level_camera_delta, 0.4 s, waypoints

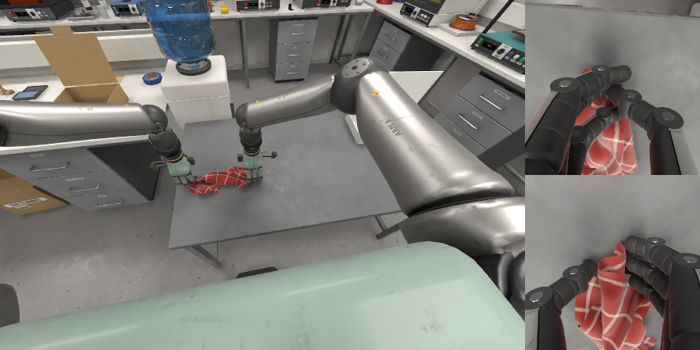R -38 630 445, 0 100 0, 16 0 -99, 29, tips 0 -25 145, 23 21 146, 0 22 146, -23 24 146. L -300 608 397, 0 100 0, -16 0 99, 0, tips 0 4 143, 23 8 141, 0 -11 147, -23 12 140. Base. Head -10 55. Camera 1427, 0 82 57, 100 0 0

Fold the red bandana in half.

R501503500500500500488t500506500i500492500m500494500r500494500 L500500500501500500500t500483489i500500500m500519493r500500499 B500499500
